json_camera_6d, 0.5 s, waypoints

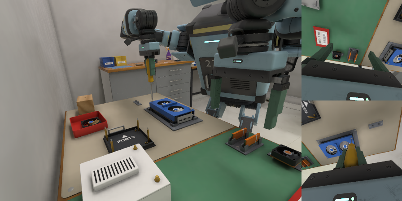R -1 -125 661, 8 94 32, -42 -26 87, 27. L 189 23 321, 6 95 32, -46 -26 85, 110. Base. Camera 274, -6 -95 -32
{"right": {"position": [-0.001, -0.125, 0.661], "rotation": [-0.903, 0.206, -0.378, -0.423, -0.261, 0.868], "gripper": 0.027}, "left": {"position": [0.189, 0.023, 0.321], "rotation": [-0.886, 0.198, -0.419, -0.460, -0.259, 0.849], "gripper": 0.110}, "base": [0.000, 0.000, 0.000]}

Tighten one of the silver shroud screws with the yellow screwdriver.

{"right": {"position": [-0.001, -0.124, 0.661], "rotation": [0.024, 0.341, -0.940, -0.998, 0.067, -0.001], "gripper": 0.000}, "left": {"position": [0.189, 0.023, 0.321], "rotation": [-0.886, 0.198, -0.419, -0.460, -0.259, 0.849], "gripper": 0.110}, "base": [0.000, 0.000, 0.000]}
